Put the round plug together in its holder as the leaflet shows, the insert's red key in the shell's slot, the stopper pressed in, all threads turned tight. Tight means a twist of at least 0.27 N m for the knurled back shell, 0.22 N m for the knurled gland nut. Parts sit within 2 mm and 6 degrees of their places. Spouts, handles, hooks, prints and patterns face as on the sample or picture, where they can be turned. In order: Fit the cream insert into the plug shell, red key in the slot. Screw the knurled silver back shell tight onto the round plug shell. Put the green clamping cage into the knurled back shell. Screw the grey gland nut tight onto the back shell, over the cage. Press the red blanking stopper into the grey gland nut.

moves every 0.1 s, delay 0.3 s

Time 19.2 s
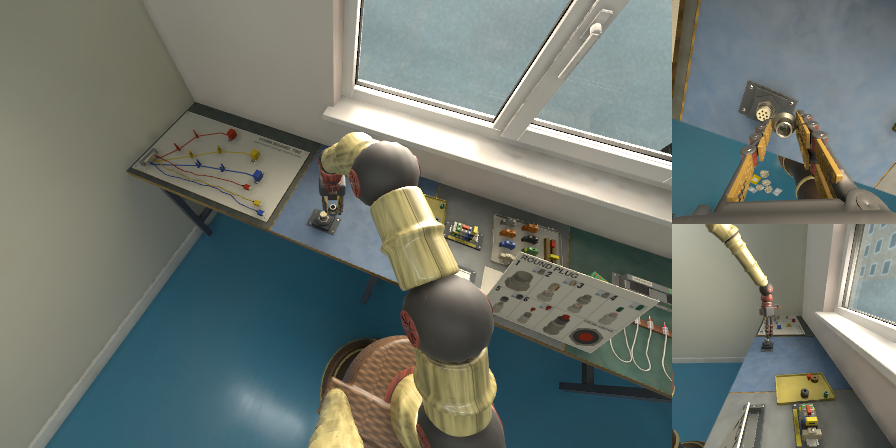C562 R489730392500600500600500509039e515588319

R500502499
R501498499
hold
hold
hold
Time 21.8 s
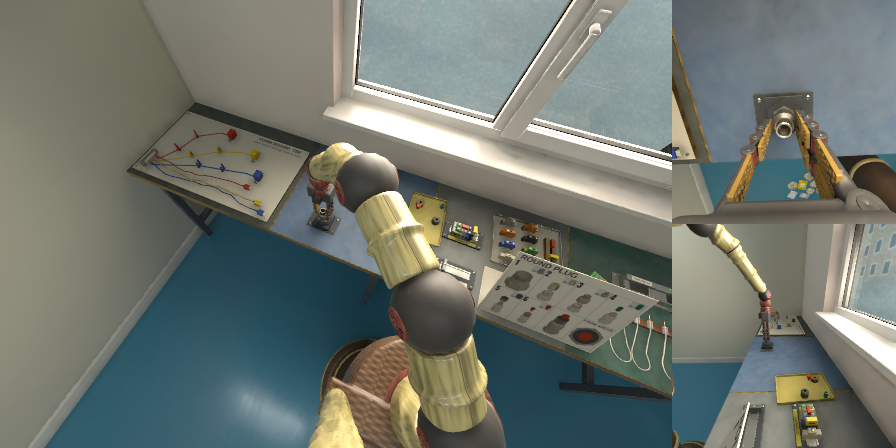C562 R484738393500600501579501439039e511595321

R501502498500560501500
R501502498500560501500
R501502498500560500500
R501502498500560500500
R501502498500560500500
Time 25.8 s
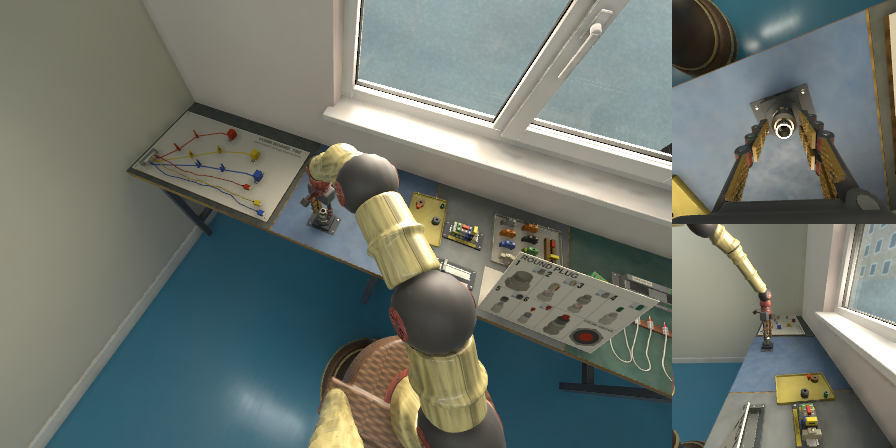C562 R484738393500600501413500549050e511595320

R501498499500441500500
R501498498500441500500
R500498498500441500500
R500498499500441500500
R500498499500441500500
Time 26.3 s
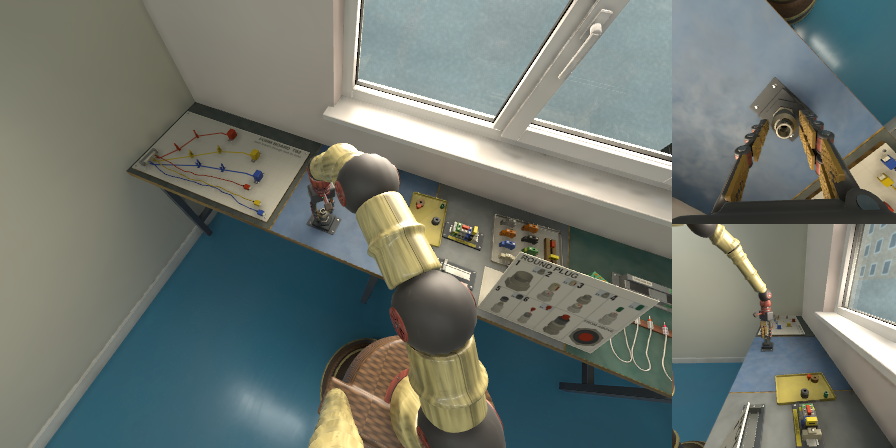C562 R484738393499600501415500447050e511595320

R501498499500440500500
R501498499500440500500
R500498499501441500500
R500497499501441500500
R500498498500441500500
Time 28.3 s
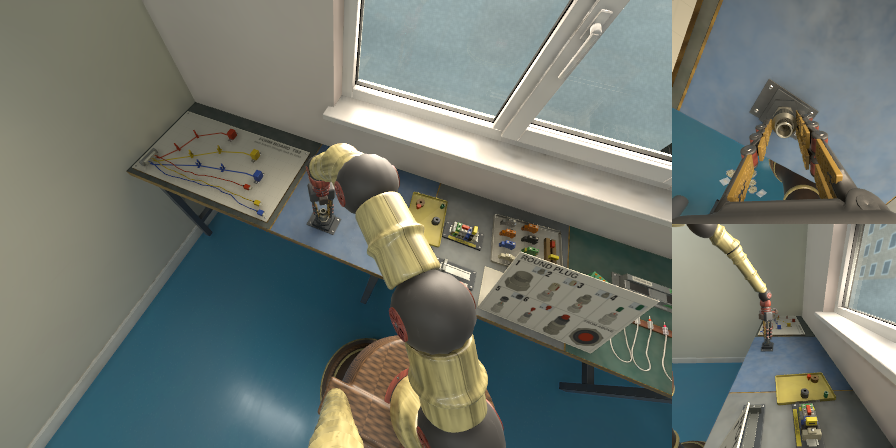C562 R484738393500600500598500520038e511596321

hold
R501501499501524500500
R501501499501547500500
R501501499500559500500
R501501499500560500500
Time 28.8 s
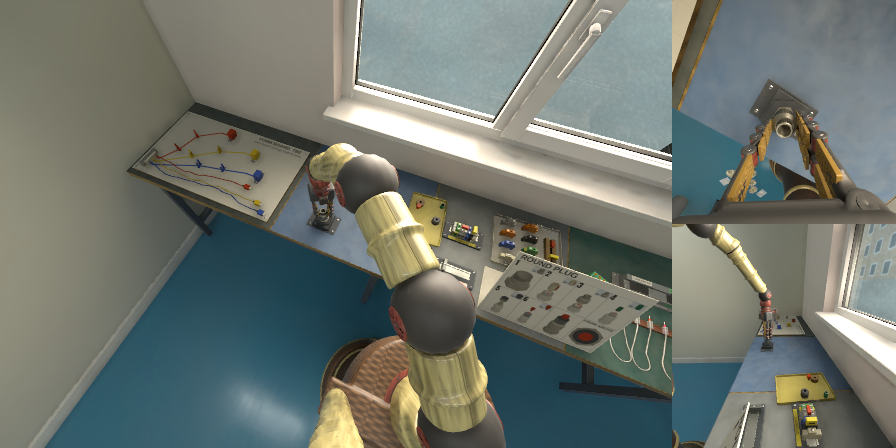C562 R484738393500600500600500508038e511596321

R501501499501560500500
R501501498501560500500
R501501498500560500500
R502501498500560500500
R502501498501560500500
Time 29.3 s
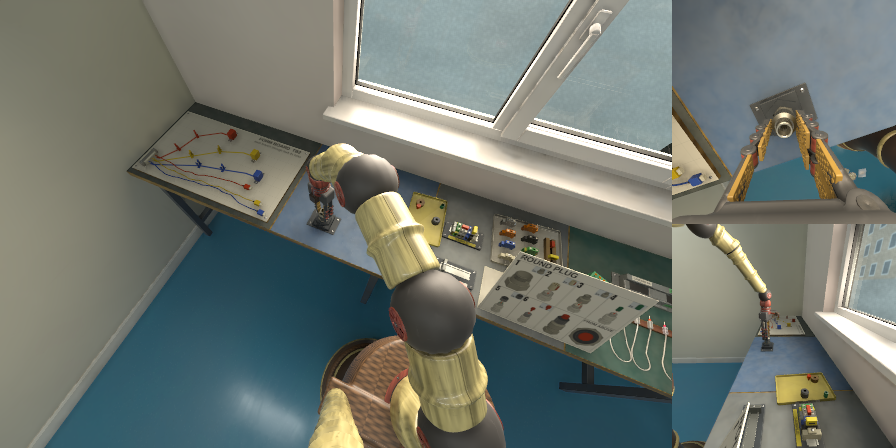C562 R484738393500600500556500417038e511596321

R502501498501560500500
R501501498500560500500
R501501498500560500500
R501501497501560500500
R501501497501560500500
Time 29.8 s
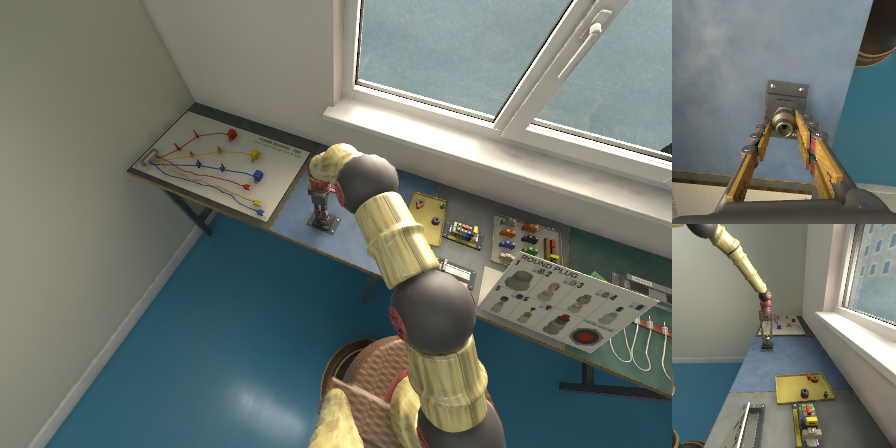C562 R484739393500600500455500411038e511596321

R501501497501560500500
R501501497500560500500
R501501497500560500500
R500500497500560500500
R500500497500560500500
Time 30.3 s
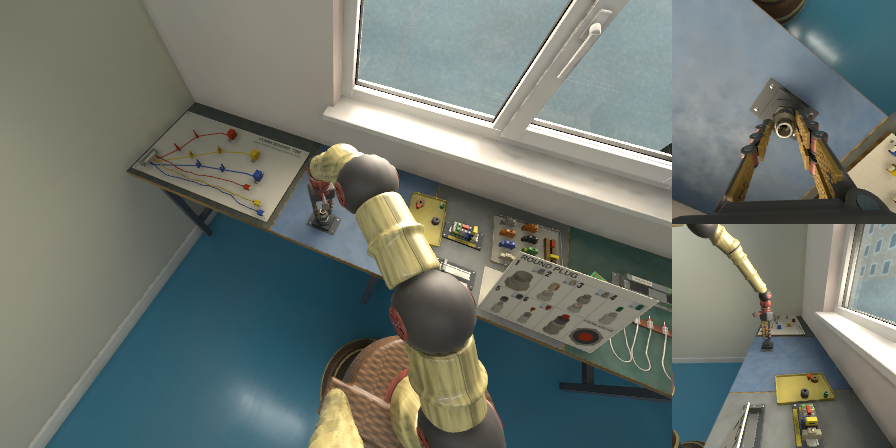C562 R484739393500600501400500497038e511596321

R500500498500561500500
R500500498500561500500
R500500498500560500500
R500500498500560500500
R500500498500560500500
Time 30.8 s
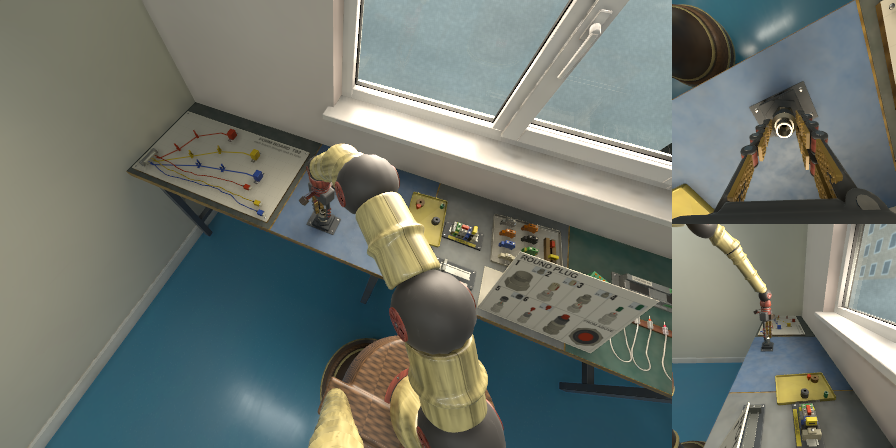C562 R484739393500600500450500586038e511596321

R500500498501560500500
R500500499501560500500
R500500499500560500500
R501500499500556500510
R501499499501536500507
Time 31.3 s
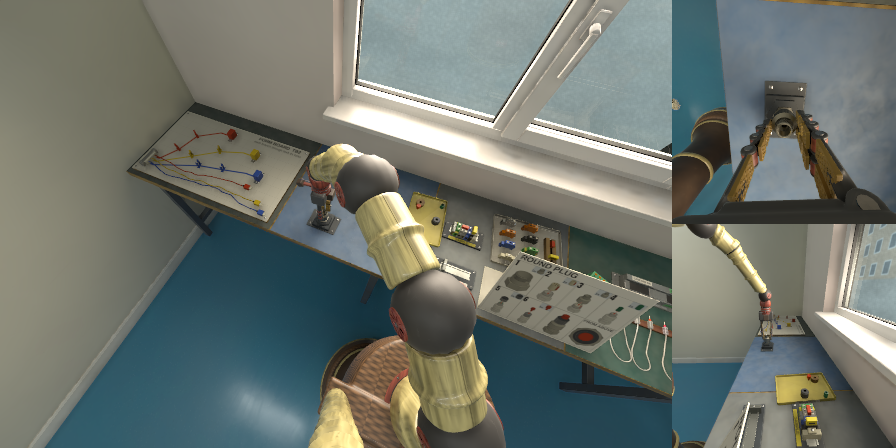C562 R484739393500600500551500586038e511596321

R501499499501515500511
hold
hold
hold
R500497497500496500500
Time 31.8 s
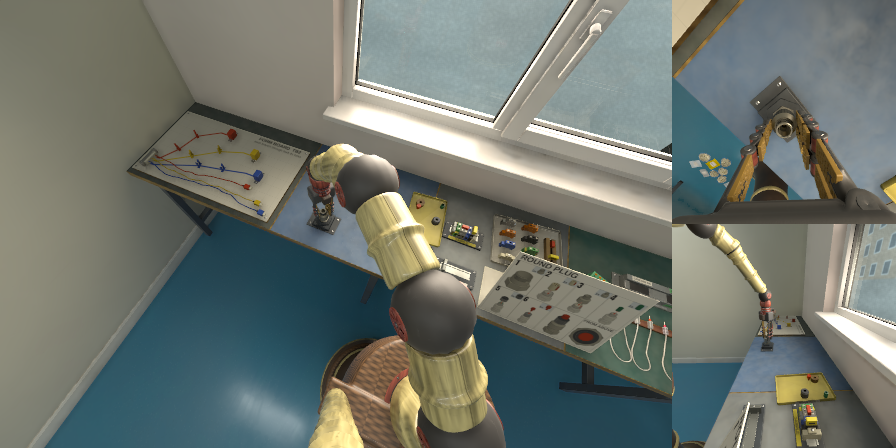C562 R484739393500600500588500547043e511596321

R500497497500476500500
R500498498500455500500
R501498499500443500500
R501498499500441500500
R501498499500441500500
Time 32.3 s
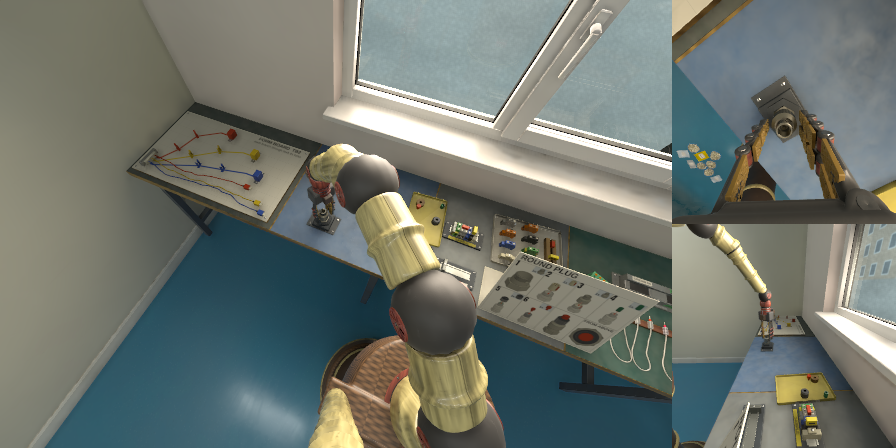C562 R484739393500600500568500573050e511596321

R500498498500441500500
R500498498500440500500
R501498498500440500500
R501498499500441500500
R501498499500441500500
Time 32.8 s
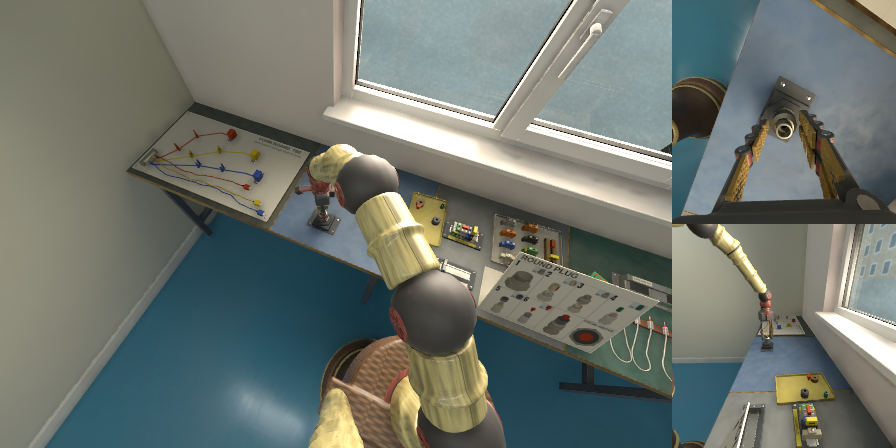C562 R484739393500600501469499595050e511596320

R501498499500441500500
R501498498500441500500
R500497498500441500500
R500498498500440500500
R500498499500440500500
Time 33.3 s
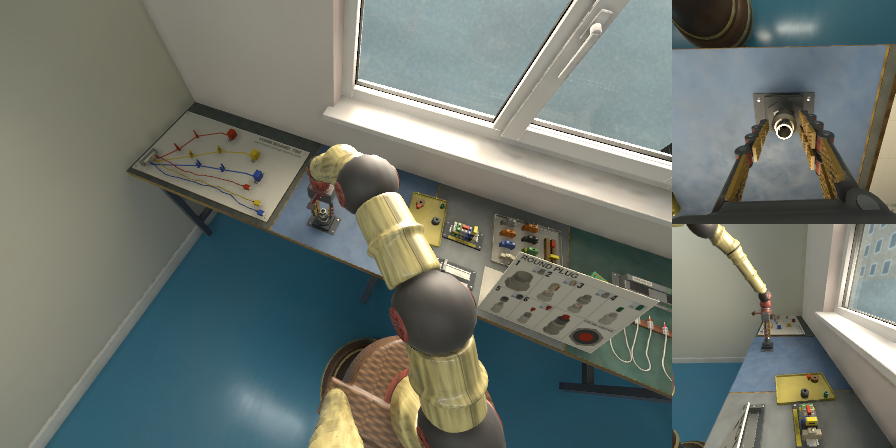C562 R484739393500600501402499519050e511596320

R501498499500441500500
R501498499500441500500
R501498499500441500500
R500498499500441500500
R500498499500441500500
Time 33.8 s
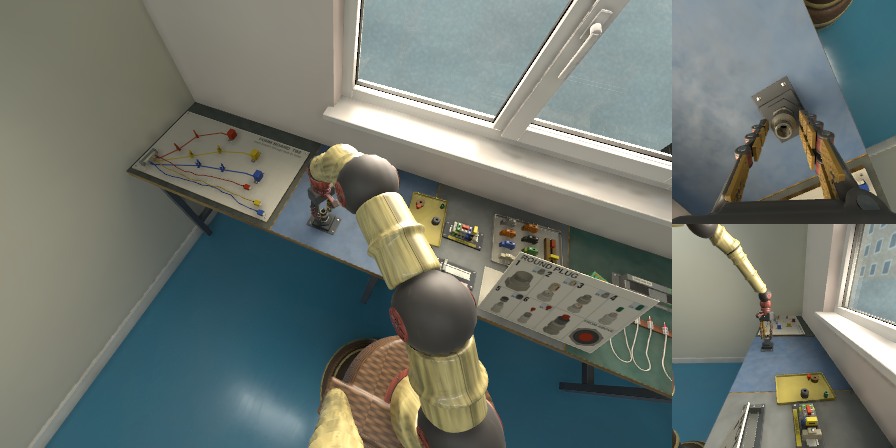C562 R484739393499600500437500423050e511596320

R500498498500440500500
R501498498501440500500
R501498498501441500500
R501498498500441500500
R500497499500441500500
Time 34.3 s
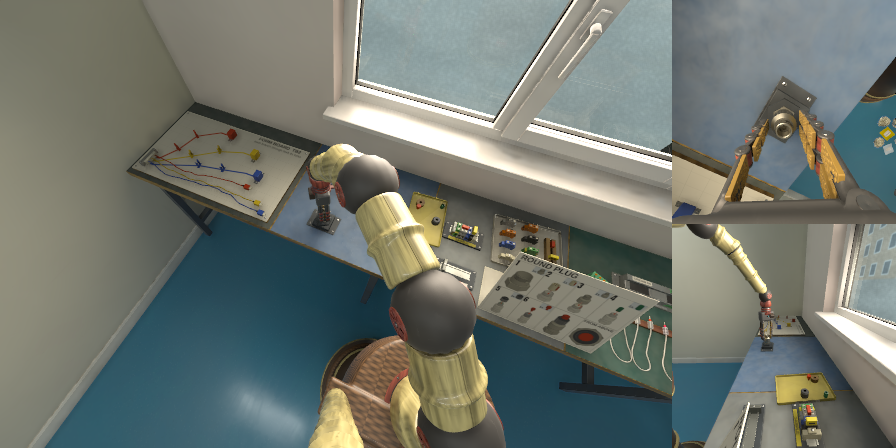C562 R484739393500600500538500407050e511596320

R500498499500441500484
R500498499500441500500
R501498498500444500480
R501497498500464500500
R501498498500486500500
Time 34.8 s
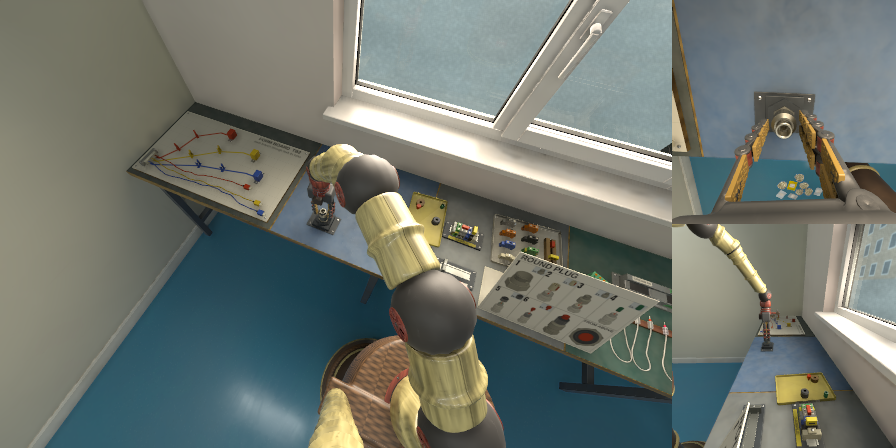C562 R484739393500600500599500488050e511596321

hold
hold
hold
hold
R500500499
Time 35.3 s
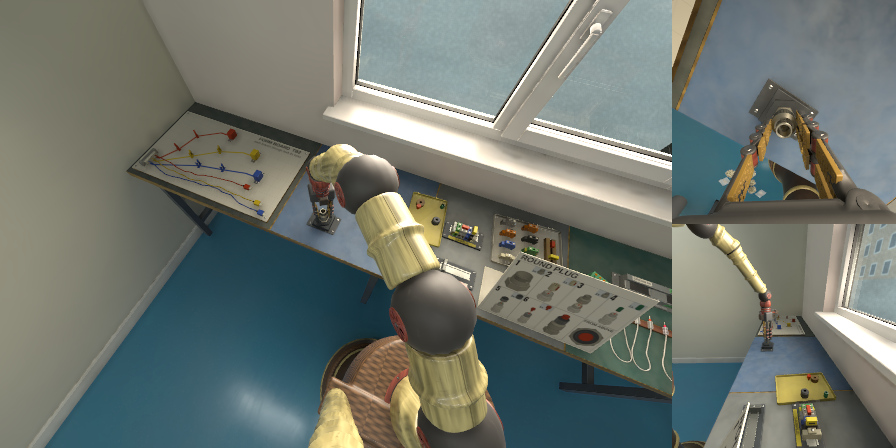C562 R484739393500600500598500520039e511596321

R501501499
hold
hold
R501501499500524500500
R500501499500548500500
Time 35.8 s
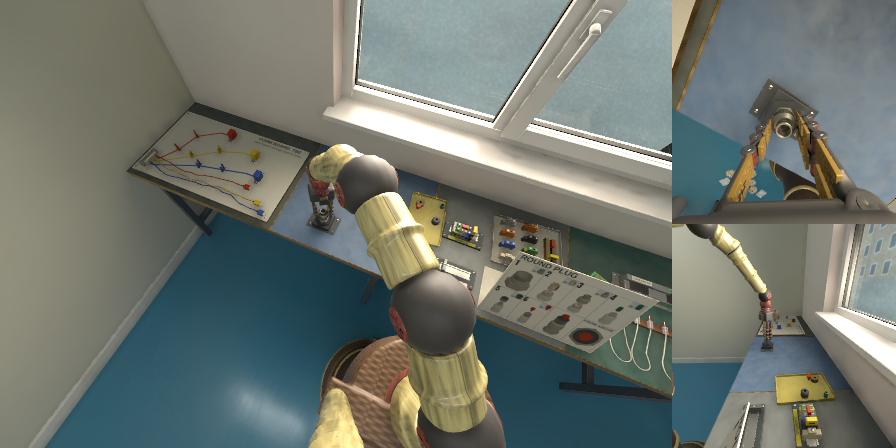C562 R484739393500600500598500520039e511597321

R501501499501559500500
R501501499501559500500
R501501499501560500500
R501501499500560500500
R501501499500560500500
